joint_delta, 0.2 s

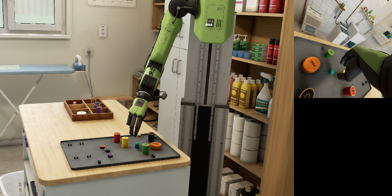R joints -10 19 103 -54 14, 443 -297 76, 5 -17 -98, 99 -13 7, 32, tips 15 23 124, 24 70 125, 7 70 125, -10 40 66. Torso joints 927. Base. Camera 1861 -77 574, -96 -12 -24, -14 99 5

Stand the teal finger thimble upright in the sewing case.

R508485495483494499t500500500r500500500 B500500500
